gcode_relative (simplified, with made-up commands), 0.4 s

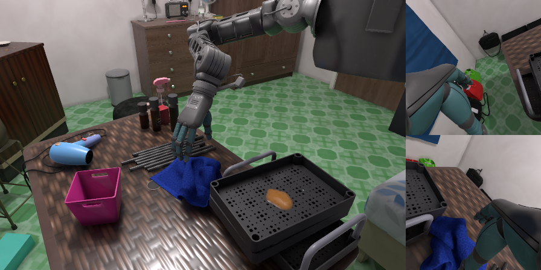R 486 -313 135, 1 0 -100, 100 3 1, 96, tips 15 -12 123, 21 106 124, 4 106 125, -13 107 122. L 451 194 307, 0 0 -100, -100 0 0, 96, tips 15 12 123, 21 -106 124, 4 -106 125, -13 -107 122. Base. Camera 959 33 531, -70 -49 -52, -57 82 -1

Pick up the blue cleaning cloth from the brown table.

T1 G91 G1 X1.6 Y0.0 Z-75.3
